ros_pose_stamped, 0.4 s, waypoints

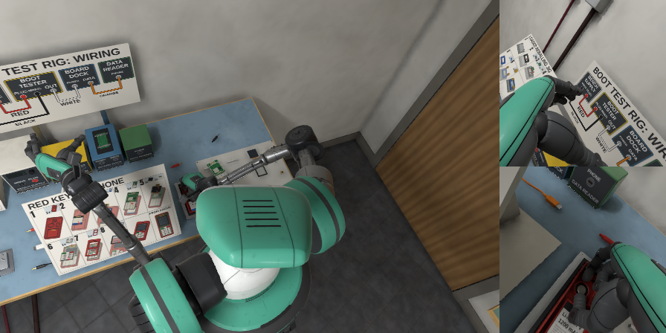R 424 -66 8, 1 14 -99, 100 1 1, 10, tips 18 29 107, 18 64 108, 6 44 71, -10 41 61, -21 39 56. L 541 239 460, 86 -44 -27, -47 -88 -4, 96, tips 15 12 123, 21 -106 124, 4 -106 125, -13 -107 122, -28 -104 102. Base. Camera -147 215 1326, 36 -36 -86, -56 -82 11
right_pose: {position: {x: 0.4244, y: -0.0663, z: 0.0080}, orientation: {x: -0.700, y: -0.710, z: -0.052, w: 0.047}}
right_gripper: {position: 0.0096}
right_thumb: {thumb_x: 0.0180, thumb_y: 0.0293, thumb_z: 0.1067}
right_index: {index_x: 0.0179, index_y: 0.0642, index_z: 0.1083}
right_middle: {middle_x: 0.0064, middle_y: 0.0436, middle_z: 0.0707}
right_ring: {ring_x: -0.0100, ring_y: 0.0413, ring_z: 0.0614}
right_little: {little_x: -0.0213, little_y: 0.0395, little_z: 0.0561}
left_pose: {position: {x: 0.5408, y: 0.2391, z: 0.4599}, orientation: {x: 0.769, y: -0.202, z: 0.592, w: 0.131}}
left_gripper: {position: 0.0960}
left_thumb: {thumb_x: 0.0151, thumb_y: 0.0120, thumb_z: 0.1231}
left_index: {index_x: 0.0211, index_y: -0.1056, index_z: 0.1242}
left_middle: {middle_x: 0.0040, middle_y: -0.1062, middle_z: 0.1253}
left_ring: {ring_x: -0.0126, ring_y: -0.1069, ring_z: 0.1215}
left_little: {little_x: -0.0281, little_y: -0.1044, little_z: 0.1022}
base: {forward: 0.0000, left: 0.0000, turn_left: 0.000}

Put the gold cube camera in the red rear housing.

right_pose: {position: {x: 0.4245, y: -0.0663, z: 0.0103}, orientation: {x: -0.700, y: -0.710, z: -0.052, w: 0.047}}
right_gripper: {position: 0.0089}
right_thumb: {thumb_x: 0.0180, thumb_y: 0.0304, thumb_z: 0.1062}
right_index: {index_x: 0.0179, index_y: 0.0632, index_z: 0.1078}
right_middle: {middle_x: 0.0064, middle_y: 0.0434, middle_z: 0.0740}
right_ring: {ring_x: -0.0100, ring_y: 0.0407, ring_z: 0.0646}
right_little: {little_x: -0.0214, little_y: 0.0394, little_z: 0.0585}
left_pose: {position: {x: 0.5407, y: 0.2390, z: 0.4599}, orientation: {x: 0.769, y: -0.202, z: 0.592, w: 0.131}}
